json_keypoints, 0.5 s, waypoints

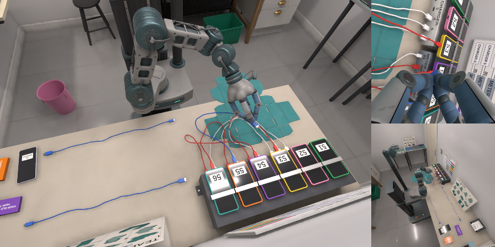R 467 318 1016, 70 29 -65, 69 -48 54, 0, tips 0 -9 158, 9 0 159, 0 9 159, -9 0 159. Base. Camera 779 -64 1668, -47 17 -86, 29 96 2
{"arm": {"points": [382.1, 283.0, 1094.2, 459.7, 322.5, 1010.9, 473.5, 312.9, 1021.7], "thumb": [0.0, -8.5, 157.6], "index": [9.0, 0.0, 158.8], "middle": [0.0, 8.7, 158.7], "ring": [-9.3, 0.0, 158.7]}, "base": [0.0, 0.0, 0.000]}

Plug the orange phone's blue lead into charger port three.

{"arm": {"points": [370.3, 458.0, 1024.0, 450.6, 493.4, 941.5, 463.9, 483.1, 952.4], "thumb": [0.0, 21.1, 135.9], "index": [-34.9, 0.0, 120.2], "middle": [0.0, -34.9, 120.5], "ring": [34.7, 0.0, 120.7]}, "base": [0.1, 0.0, 0.000]}
